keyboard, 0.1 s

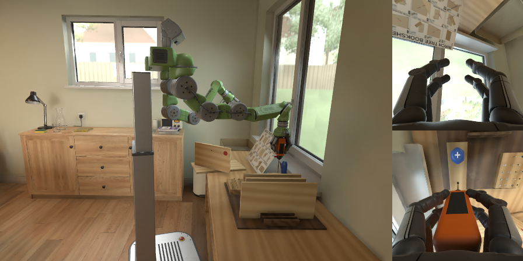R 510 390 1303, 0 100 0, -100 0 -1, 29, tips 19 -22 145, 18 24 146, -18 26 146, -18 -24 146. L 323 175 1784, 68 64 35, -45 0 89, 30, tips 19 23 147, 18 -23 146, -18 -23 146, -18 23 146. Base. Camera 1362, 0 20 98, 100 -1 0

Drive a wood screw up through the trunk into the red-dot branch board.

R> x15
